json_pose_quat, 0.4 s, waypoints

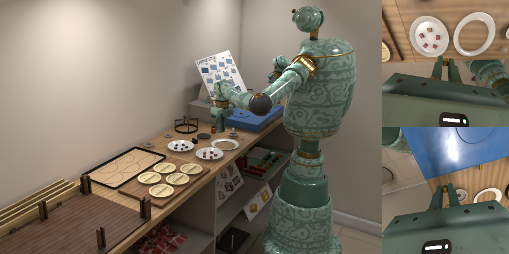R 288 -397 975, 1 0 -100, 98 -17 1, 14. L 373 353 990, 0 1 -100, -39 -92 -1, 14. Base. Camera -263 2016 1706, 40 -84 -37, -90 -43 0
{"right": {"position": [0.288, -0.397, 0.975], "rotation": [0.005, 0.766, 0.643, 0.002], "gripper": 0.014}, "left": {"position": [0.373, 0.353, 0.990], "rotation": [0.003, -0.980, 0.199, -0.001], "gripper": 0.014}, "base": [0.000, 0.000, 0.000]}

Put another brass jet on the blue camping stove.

{"right": {"position": [0.314, -0.375, 0.978], "rotation": [0.006, 0.525, 0.851, 0.005], "gripper": 0.007}, "left": {"position": [0.387, 0.230, 0.991], "rotation": [0.004, -0.999, 0.036, -0.003], "gripper": 0.007}}
